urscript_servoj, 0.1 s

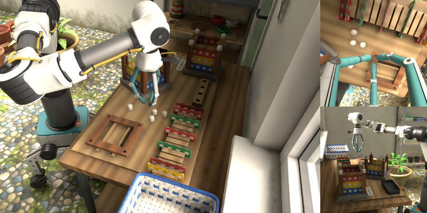R joints 4 89 26 96 -87 108 -40, 440 -517 933, 2 2 -100, -69 -72 -3, 14, tips 0 -13 199, 11 7 200, -11 7 200. Torso joints 215. Base. Camera 329 -1150 1481, 17 73 -67, 98 -19 5
servoj([0.0654, 1.5618, 0.4501, 1.6761, -1.5268, 1.8866, -0.6897])
rq_move(235)
set_thumb([0.000, -0.013, 0.199])
set_index([0.011, 0.007, 0.200])
set_middle([-0.011, 0.007, 0.200])
set_torso([0.215])
set_base([0.000, 0.000, 0.0000])

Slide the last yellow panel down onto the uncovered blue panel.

servoj([0.0694, 1.5136, 0.4417, 1.4503, -1.6686, 1.8799, -1.0589])
set_middle([-0.011, 0.008, 0.200])
set_base([0.000, 0.000, -0.0001])
